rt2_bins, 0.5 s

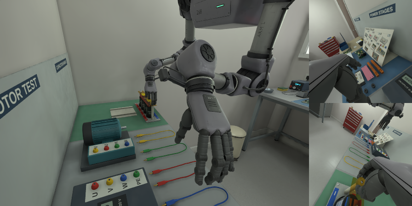R 207 -280 134, 0 0 -100, 22 97 0, 19, tips 14 36 122, 22 68 125, 5 72 125, -12 43 56, -28 40 52. L 356 350 275, 20 -1 -98, -9 -100 -1, 96, tips 15 12 123, 26 -105 124, 5 -106 125, -16 -106 122, -40 -102 103. Base. Camera 516 551 499, -33 -86 -39, -94 35 2

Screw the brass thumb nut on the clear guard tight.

0 126 129 128 129 128 56 244 128 128 128 128 129 129 128 126 126 128 128 128 128 129 127 128 128 128 128 128 128 0 128 128 128 128 128 128 128 128 128 128 128 128 128 128 128 128 128 128
